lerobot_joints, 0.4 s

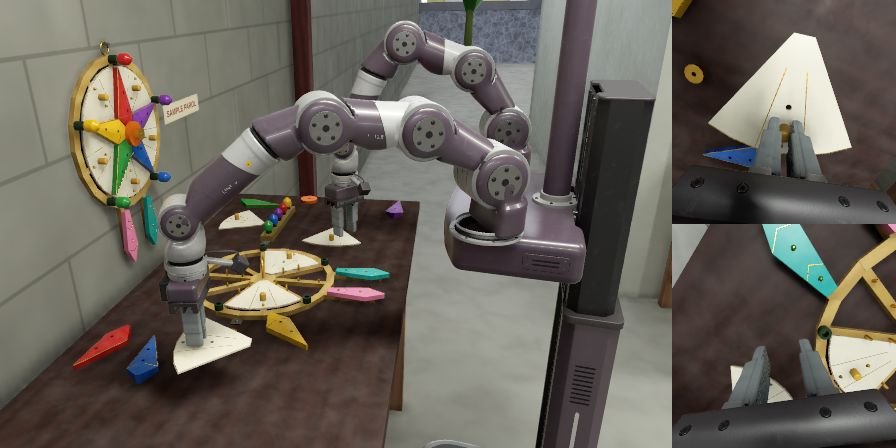R joints -13 32 24 100 1 24 40, 431 -102 96, 0 1 -100, 47 88 0, 36. L joints 30 57 14 57 1 52 -11, 523 450 102, 0 -1 -100, -32 95 -1, 13. Torso joints 778. Base. Camera 8 1145 642, 31 -87 -37, -94 -33 -2
{"right_j1.pos": -12.9, "right_j2.pos": 32.3, "right_j3.pos": 24.1, "right_j4.pos": 99.5, "right_j5.pos": 0.9, "right_j6.pos": 24.1, "right_j7.pos": 39.8, "right_grip.pos": 38, "left_j1.pos": 29.7, "left_j2.pos": 56.7, "left_j3.pos": 14.3, "left_j4.pos": 57.1, "left_j5.pos": 0.6, "left_j6.pos": 51.8, "left_j7.pos": -11.4, "left_grip.pos": 14, "t1.pos": 777.6, "forward.pos": 0.0, "left.pos": 0.0, "turn_left.pos": 0.0}

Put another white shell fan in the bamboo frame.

{"right_j1.pos": 0.2, "right_j2.pos": 40.4, "right_j3.pos": 20.0, "right_j4.pos": 88.3, "right_j5.pos": 0.0, "right_j6.pos": 30.9, "right_j7.pos": 65.3, "right_grip.pos": 38, "left_j1.pos": 29.8, "left_j2.pos": 56.6, "left_j3.pos": 14.3, "left_j4.pos": 57.2, "left_j5.pos": 0.6, "left_j6.pos": 51.8, "left_j7.pos": -11.5, "left_grip.pos": 10, "t1.pos": 777.6, "forward.pos": -0.1, "left.pos": -0.2, "turn_left.pos": 0.0}
